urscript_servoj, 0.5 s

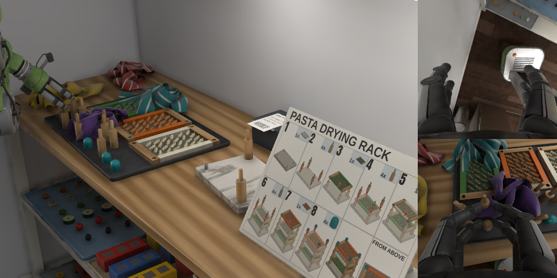R joints -49 5 54 53 96 120 -65, 545 81 98, 61 -33 -72, -47 -88 0, 15, tips 18 -16 147, 18 16 147, -18 17 147, -18 -16 147. L joints 55 -50 88 80 105 165 140, 246 438 68, 0 0 -100, 0 -100 0, 126, tips 18 74 147, 18 -74 147, -18 -74 147, -18 74 147. Torso joints 699. Base. Camera -744 -1438 803, 73 55 -41, 58 -81 -5
servoj([-0.8603, 0.0922, 0.9356, 0.9175, 1.6759, 2.0932, -1.1264]) # right
rq_move(224) # right
set_thumb([0.018, -0.016, 0.147]) # right
set_index([0.018, 0.016, 0.147]) # right
set_middle([-0.018, 0.017, 0.147]) # right
set_ring([-0.018, -0.016, 0.147]) # right
servoj([0.9662, -0.8699, 1.5440, 1.3880, 1.8357, 2.8715, 2.4403]) # left
rq_move(0) # left
set_thumb([0.018, 0.074, 0.147]) # left
set_index([0.018, -0.074, 0.147]) # left
set_middle([-0.018, -0.074, 0.147]) # left
set_ring([-0.018, 0.074, 0.147]) # left
set_torso([0.699])
set_base([0.000, 0.000, 0.0000])

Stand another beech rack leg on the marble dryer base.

servoj([-0.8594, 0.0893, 0.9220, 0.9223, 1.6874, 2.0766, -1.1093]) # right
rq_move(255) # right
set_thumb([0.018, -0.006, 0.147]) # right
set_index([0.018, 0.005, 0.147]) # right
set_middle([-0.018, 0.010, 0.147]) # right
set_ring([-0.018, -0.008, 0.147]) # right
set_base([0.000, 0.000, 0.0001])
